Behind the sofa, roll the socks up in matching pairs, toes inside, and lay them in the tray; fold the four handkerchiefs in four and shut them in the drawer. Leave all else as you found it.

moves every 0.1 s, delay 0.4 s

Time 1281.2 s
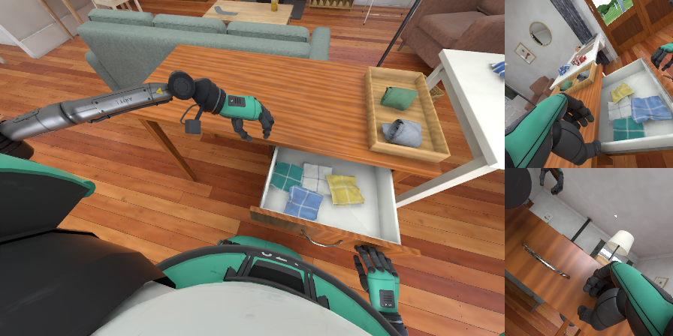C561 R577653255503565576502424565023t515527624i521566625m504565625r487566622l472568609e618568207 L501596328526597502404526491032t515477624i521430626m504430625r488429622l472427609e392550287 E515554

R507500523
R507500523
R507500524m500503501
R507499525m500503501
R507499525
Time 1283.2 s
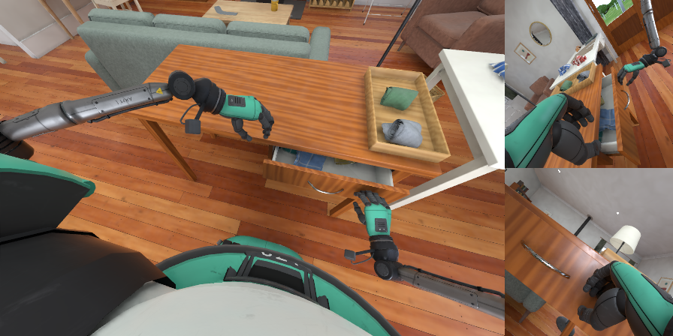C561 R589653299503565576502424565023t515527624i521566625m504566625r487567622l472568609e618567220 L501596328526597502404526491032t515477624i521430626m504430625r488429622l472427609e392550287 E515554

R503499511m499504501
R502499509
R502500508
hold
R501500502
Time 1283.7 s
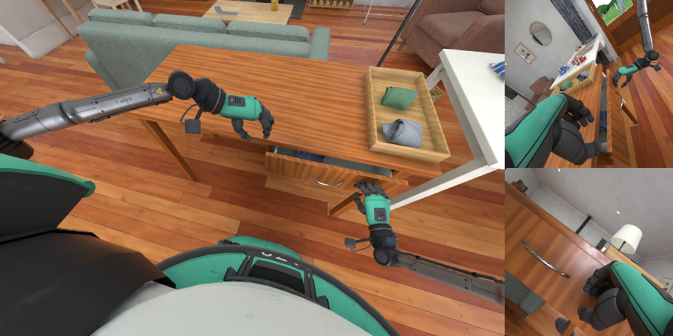C561 R591653307503565576502424565023t515527624i521566625m504566625r487567622l472568609e618567224 L501596328526597502404526491032t515477624i521430626m504430625r488429622l472427609e392550287 E515554

Rm500503501
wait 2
R501499502
R501499503
R501500504m500503501
R501500504
R501500504
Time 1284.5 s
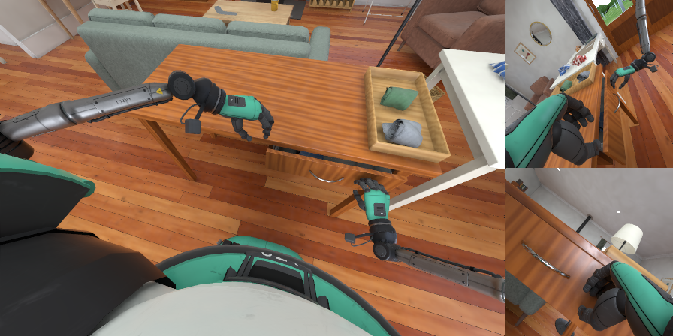C561 R592653310503565576502424565024t515527624i521566625m504566625r487567622l472568609e617568225 L501596328526597502404526491032t515477624i521430626m504430625r488429622l472427609e392550287 E515554

R501500504500500500500
R501500504
R501500504
R501500504
R501500504
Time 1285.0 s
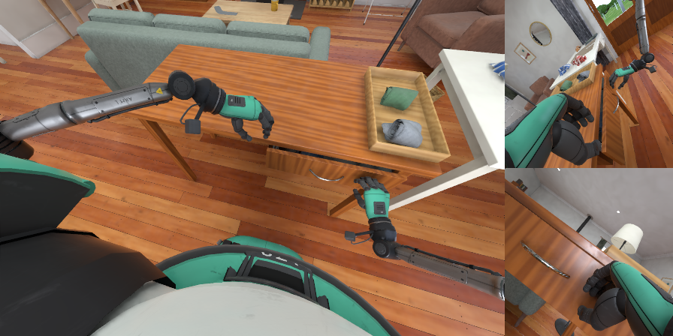C561 R592653311503565576502424565024t515527624i521566625m504566626r487567622l472568609e617568225 L501596328526597502404526491032t515477624i521430626m504430625r488429622l472427609e392550287 E515554

R501500504m500502501
R501500504
R501500504
R501500504
R501500503
